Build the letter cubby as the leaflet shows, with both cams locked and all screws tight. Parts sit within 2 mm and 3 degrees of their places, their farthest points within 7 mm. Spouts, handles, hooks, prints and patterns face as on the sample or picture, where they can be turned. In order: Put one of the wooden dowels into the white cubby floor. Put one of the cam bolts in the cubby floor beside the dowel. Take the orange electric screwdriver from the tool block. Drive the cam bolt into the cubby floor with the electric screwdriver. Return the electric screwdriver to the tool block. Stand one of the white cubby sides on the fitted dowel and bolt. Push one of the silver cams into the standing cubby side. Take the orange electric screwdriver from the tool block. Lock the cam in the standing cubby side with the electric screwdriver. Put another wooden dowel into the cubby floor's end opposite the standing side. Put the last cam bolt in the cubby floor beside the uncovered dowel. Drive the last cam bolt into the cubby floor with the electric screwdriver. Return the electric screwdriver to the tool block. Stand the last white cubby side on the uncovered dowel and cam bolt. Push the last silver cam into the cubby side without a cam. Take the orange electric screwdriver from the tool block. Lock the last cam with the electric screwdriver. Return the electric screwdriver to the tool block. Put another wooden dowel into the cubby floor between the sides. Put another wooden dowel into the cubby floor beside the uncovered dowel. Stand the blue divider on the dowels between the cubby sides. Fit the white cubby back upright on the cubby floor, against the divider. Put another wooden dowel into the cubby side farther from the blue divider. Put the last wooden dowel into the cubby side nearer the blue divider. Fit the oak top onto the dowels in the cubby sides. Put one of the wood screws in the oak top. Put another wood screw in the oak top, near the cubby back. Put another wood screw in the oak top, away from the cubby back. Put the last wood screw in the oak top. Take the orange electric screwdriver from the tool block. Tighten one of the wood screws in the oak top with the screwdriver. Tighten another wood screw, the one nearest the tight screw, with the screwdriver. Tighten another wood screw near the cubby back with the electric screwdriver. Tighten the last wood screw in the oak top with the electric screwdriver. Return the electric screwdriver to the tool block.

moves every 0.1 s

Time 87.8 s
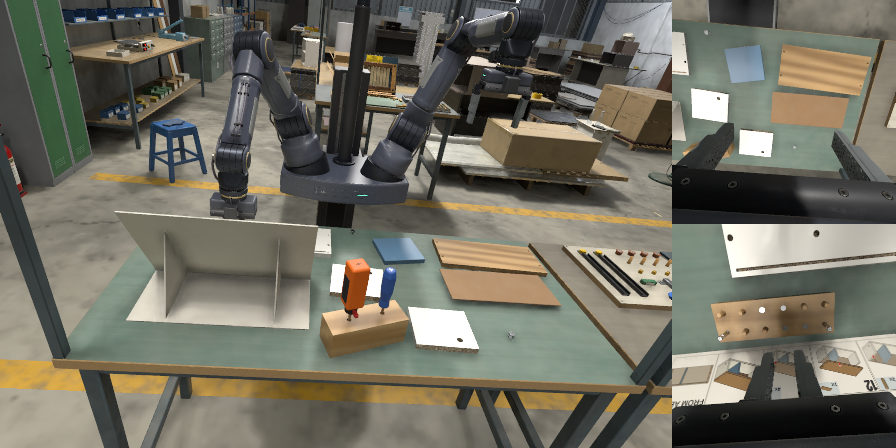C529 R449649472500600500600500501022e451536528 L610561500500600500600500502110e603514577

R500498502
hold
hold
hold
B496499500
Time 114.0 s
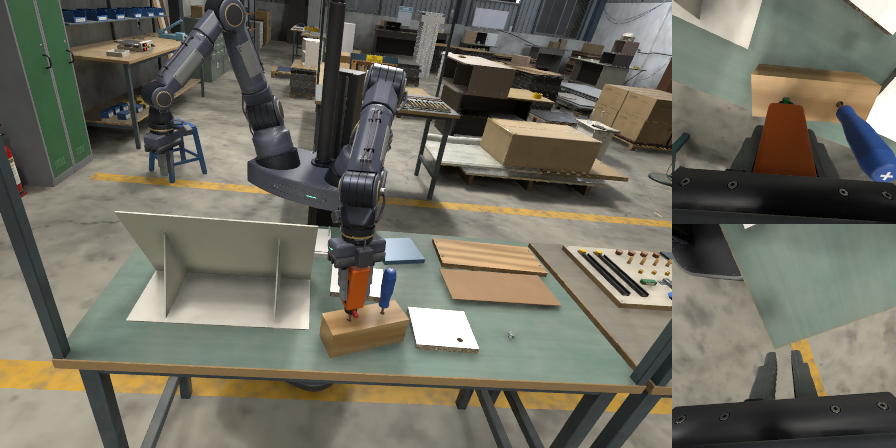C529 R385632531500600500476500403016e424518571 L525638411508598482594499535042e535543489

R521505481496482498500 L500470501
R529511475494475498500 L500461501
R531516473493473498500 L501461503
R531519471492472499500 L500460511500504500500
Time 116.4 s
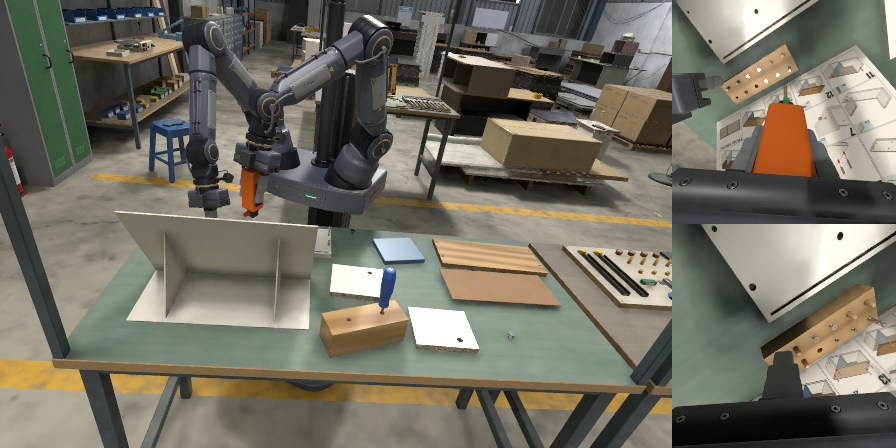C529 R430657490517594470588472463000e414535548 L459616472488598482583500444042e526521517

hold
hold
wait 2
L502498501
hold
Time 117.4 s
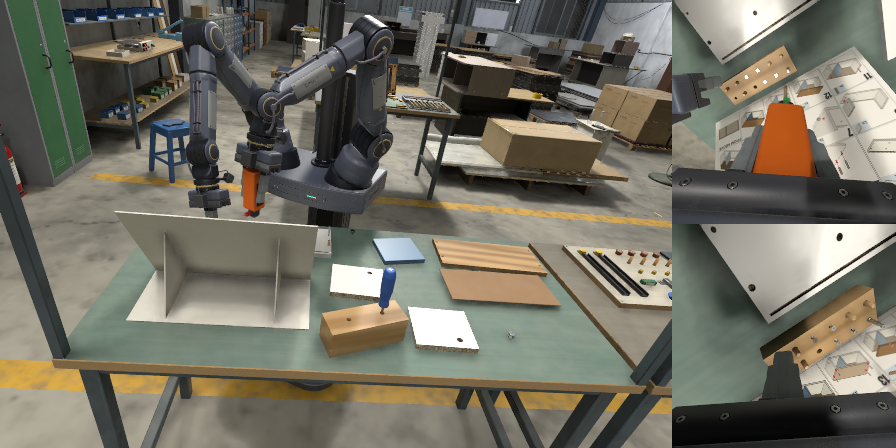C529 R432658490518594471589472464000e415535549 L462616472489598483584500445042e527521519

B475494529
B461490544
B452487554
B446485562
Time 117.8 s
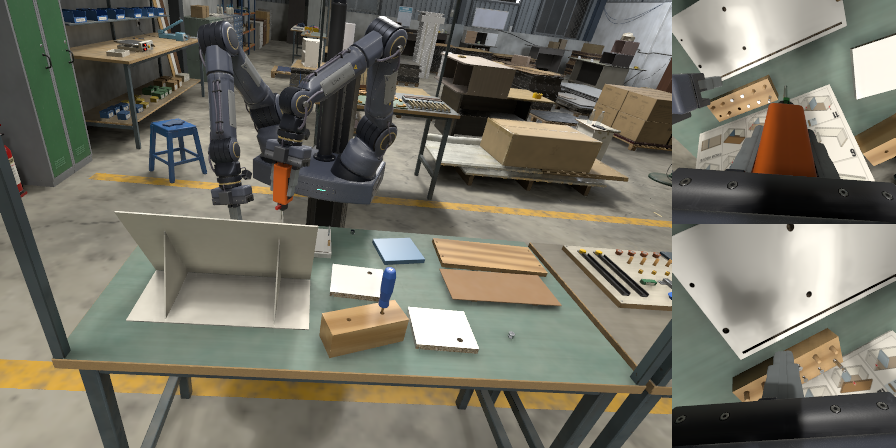C529 R448657500521594473593472476000e422535554 L481616486491598481590500457042e537520537

B442484567
B441484568
R500499501 B444485565
L500499500 B450486559
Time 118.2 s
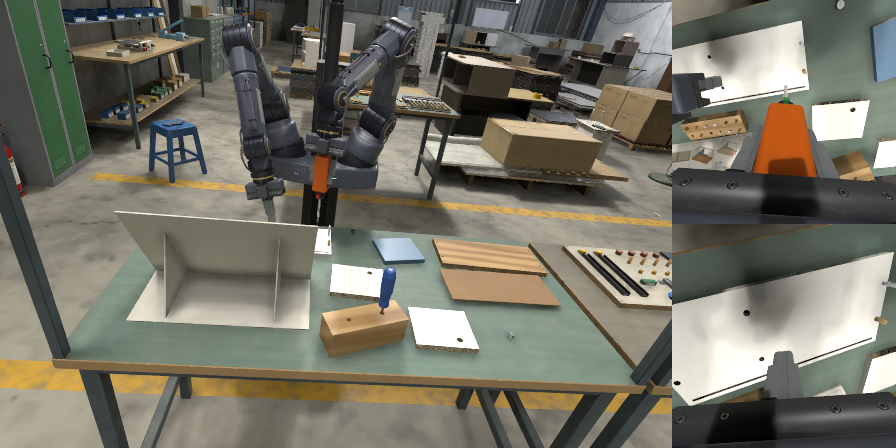C529 R471657517526594478596472495000e435535565 L505616510495598480597500476042e551521571

B458488549
B468491537
B480495523
hold
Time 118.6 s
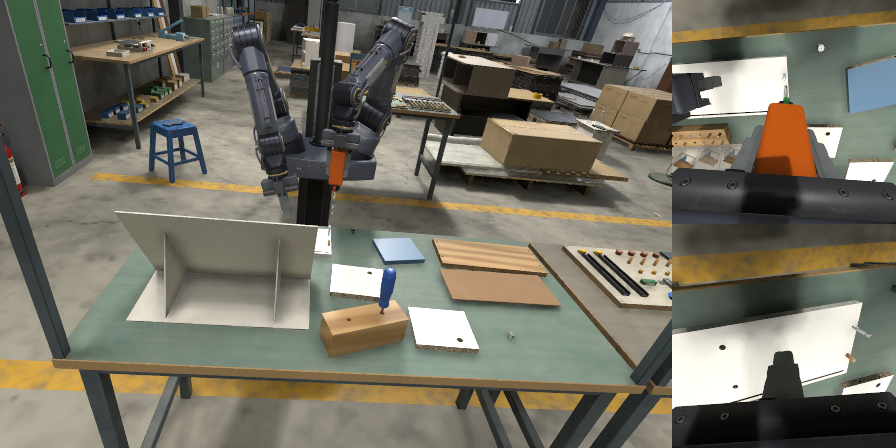C529 R480657526528594481596472505000e440536572 L515616523497598479599500486042e554521591

hold
hold
hold
hold
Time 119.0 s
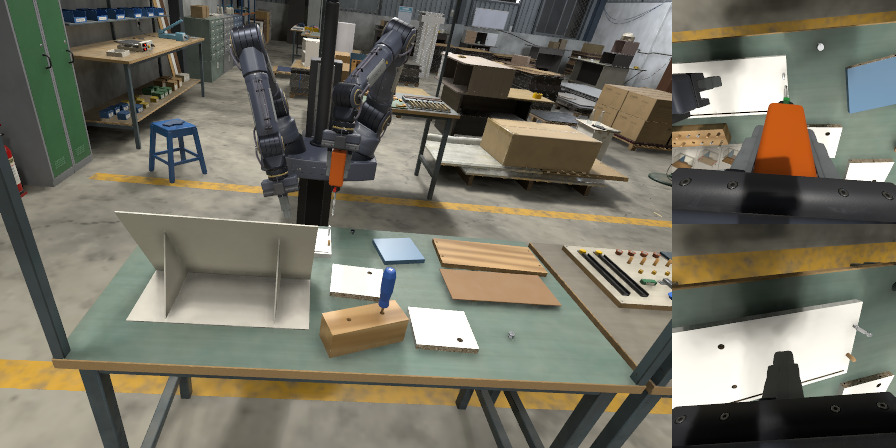C529 R480657526528594481596472505000e440535572 L515616522497598479599500485042e555521591

hold
hold
hold
R498509501 L498502502
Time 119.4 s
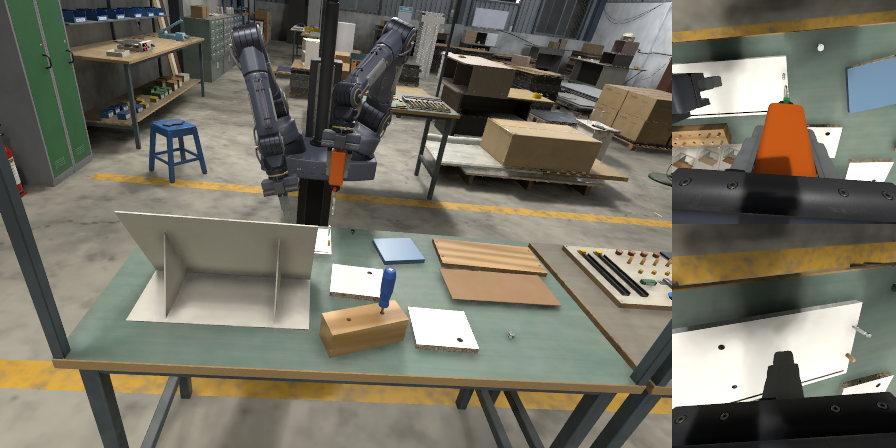C529 R480658526528594481596472505000e440535572 L515616522497598479599500485042e555521592

R497517502 L496506502500501500500
R497513502 L497510501
R499504501 L499510501
L501506502
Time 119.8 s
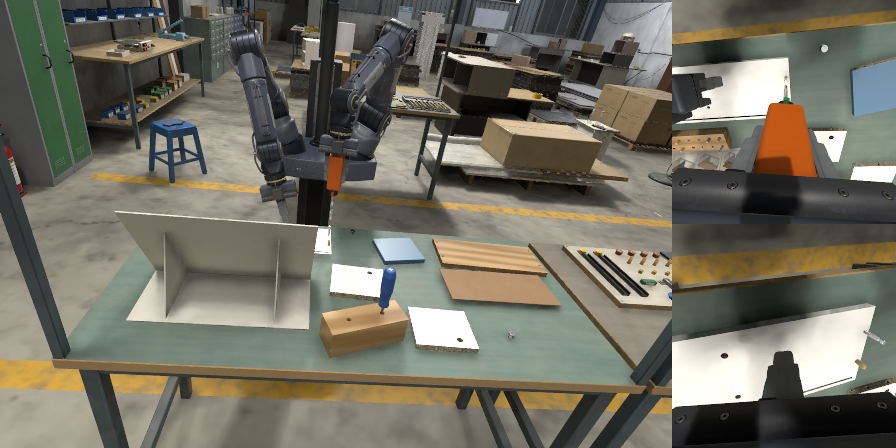C529 R479662526528594481596472505000e440539569 L514621522497598480599500484042e553522590

hold
hold
hold
R501507500 L500503500
R501514500500501500500 L500508500500500501500
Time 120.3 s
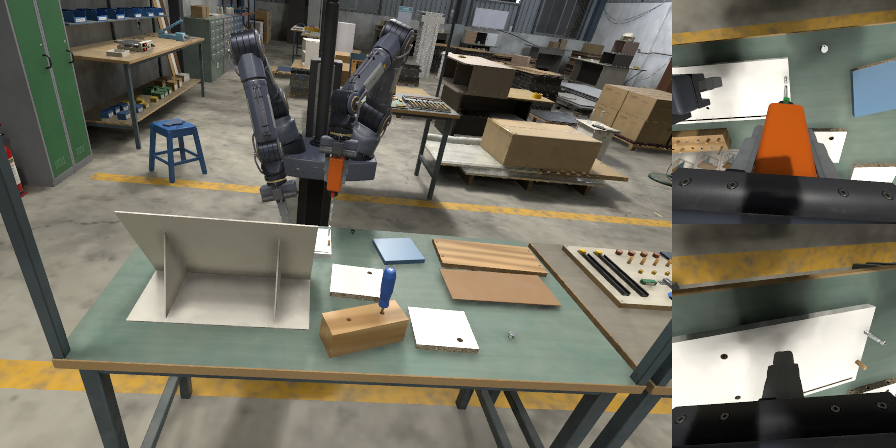C529 R479664526528594481596472505000e440540568 L514622522497598479599500484042e553522589

R500515500 L500509500
R500512501 L500506501
R501510502 L500505502
R501508501 L501505502
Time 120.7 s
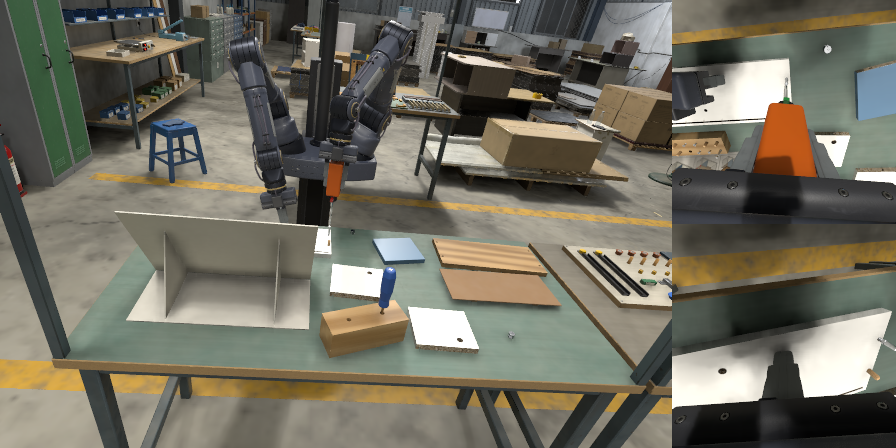C529 R479669526528594480596472504000e440544565 L513626522496598480599501484042e552523587

R500507501 L501505500
L500504499
L500504500
hold
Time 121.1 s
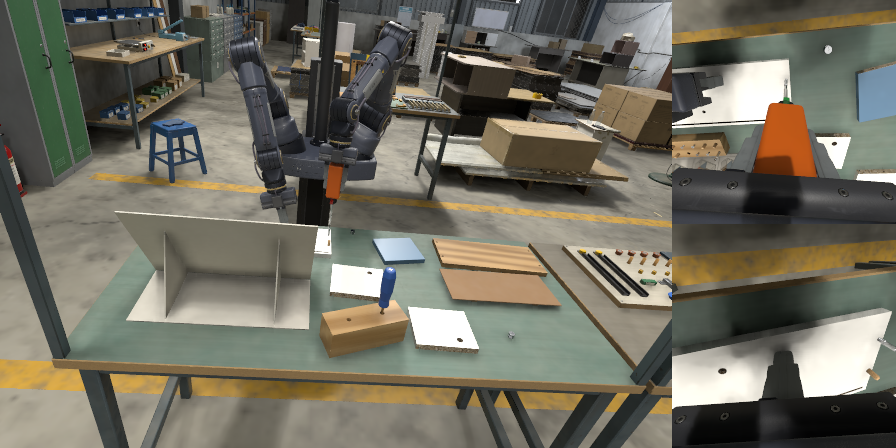C529 R479669526528594480596472504000e440544564 L514627522496598479599500485042e552524586

hold
L500503501
L500506501500501500500
L500510501
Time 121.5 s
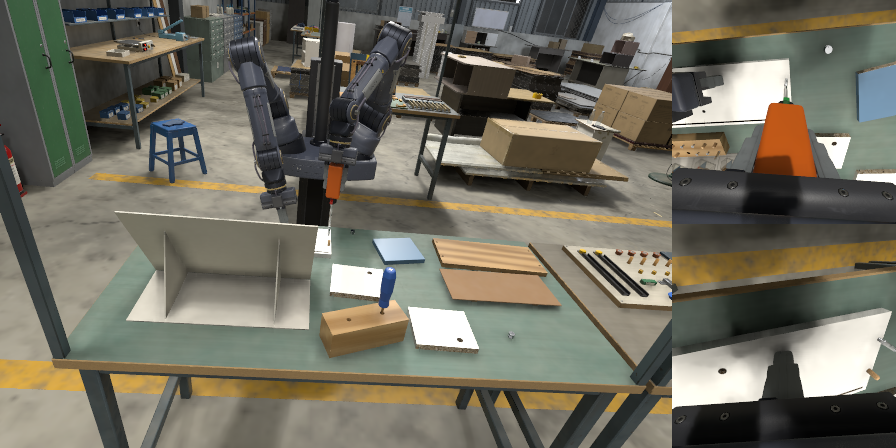C529 R479669526528594480596472504000e440544564 L513627522496598479599500485042e551524586

L501512502
L502513502
hold
R501507501501500500500 L501514501
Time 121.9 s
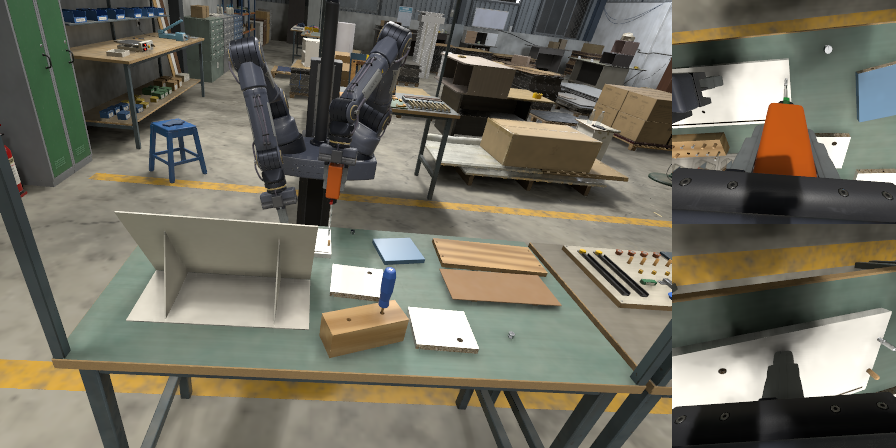C529 R479669526528594480596472504000e440544564 L514627522497598479599500485042e551524586

hold
L501514501
L501514501
L500514501
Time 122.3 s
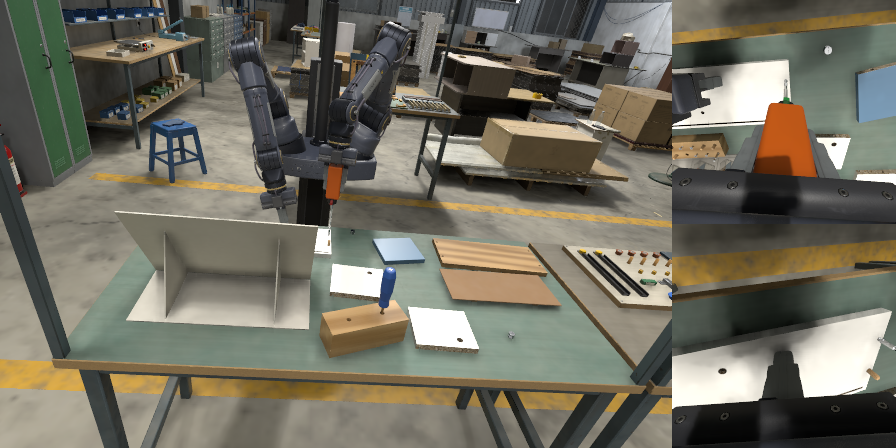C529 R479669526528594480596472504000e440544564 L514628522497598479599500485042e551524586

L500514500
L500514500
L501514500
L501514501
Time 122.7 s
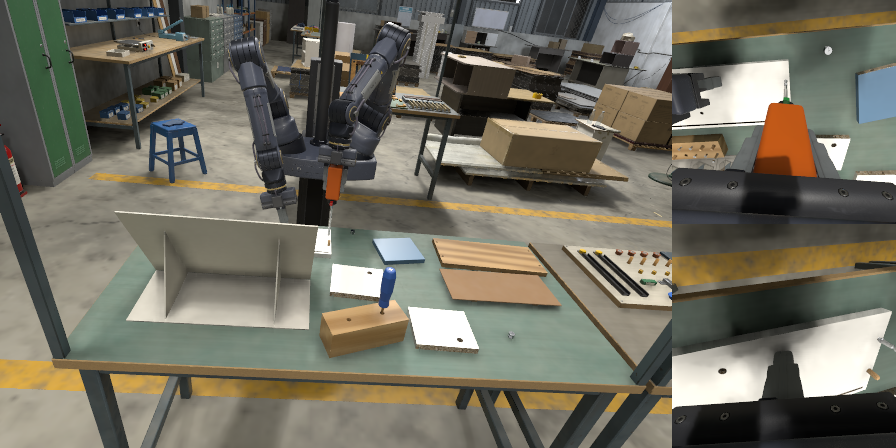C529 R479669526528594480596472504000e440544564 L514628522497598480599500485042e551525585

L500514501
L500514501
hold
hold
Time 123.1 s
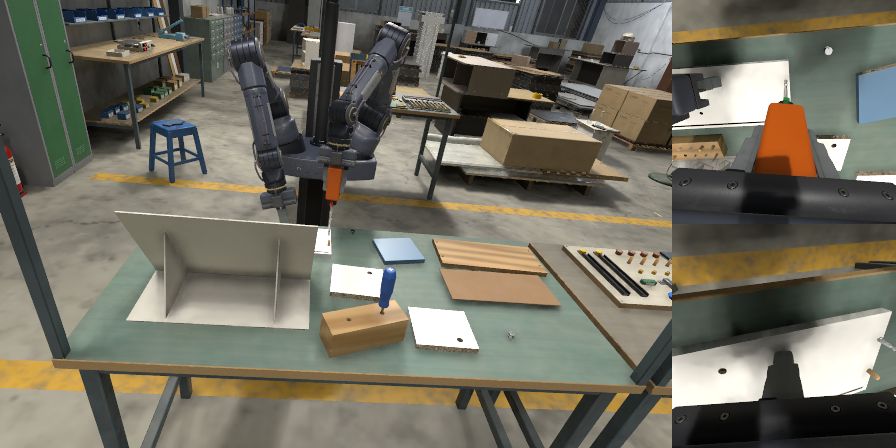C529 R479669526528594480596472504000e440544564 L514629522497598480599500485042e550525585

hold
hold
hold
hold
hold
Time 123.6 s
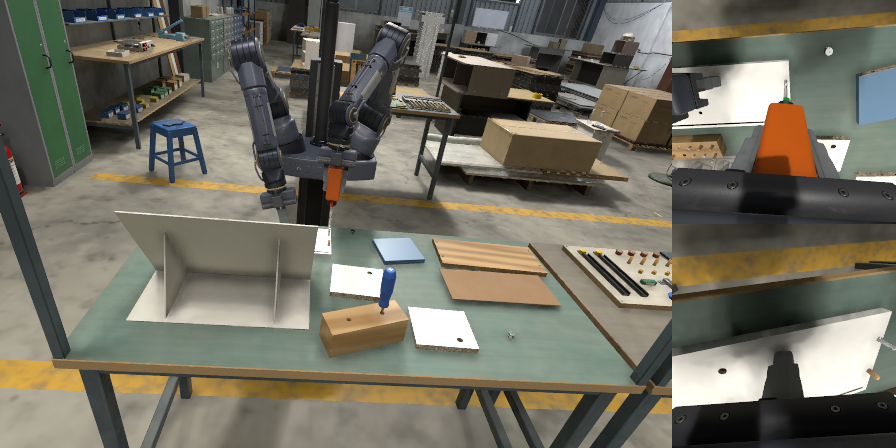C529 R479669526528594480596472504000e440544564 L514629522497598479599500486042e550525585

L500512501
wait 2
L500511501
L500506501
L500500501
L500499500
hold
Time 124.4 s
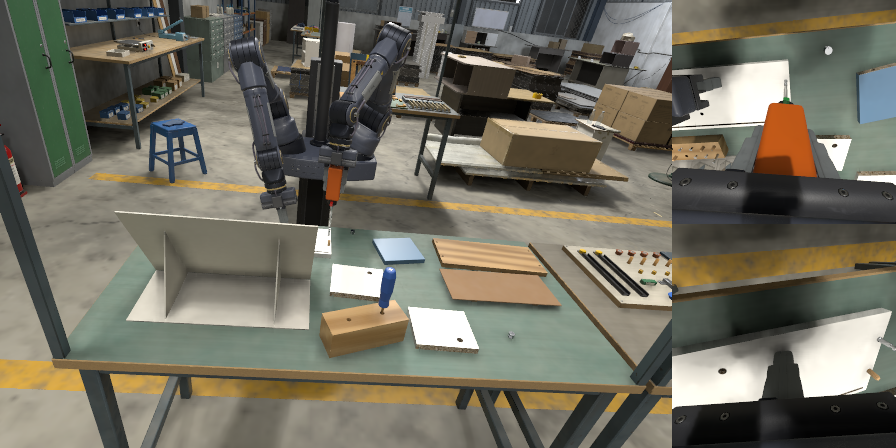C529 R479669526528594481596472504000e440544564 L514629522497598480599500484042e551525586

hold
hold
L500503501
L500506501
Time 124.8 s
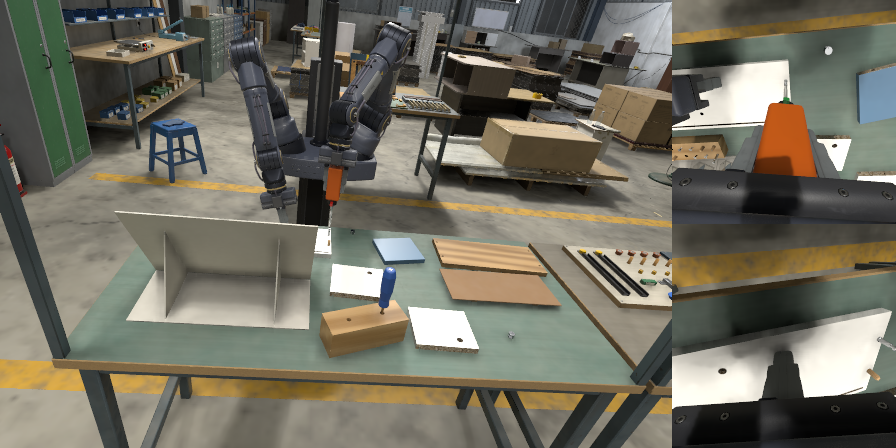C529 R479669526528594481596472504000e440544564 L514629522497598480599500485042e551525586

L500509501
L500512501
hold
L500512501
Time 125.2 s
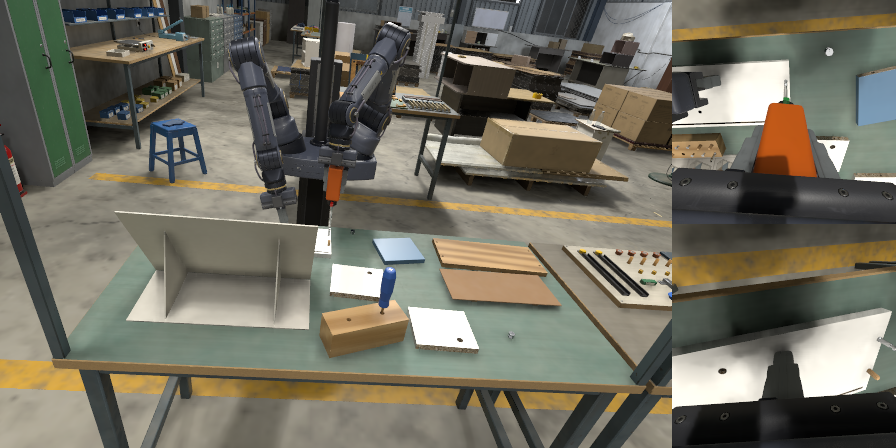C529 R479669526528594480596472504000e440544564 L514629522497598479599500487042e550525585

hold
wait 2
L500511501
L500506501
L500500501
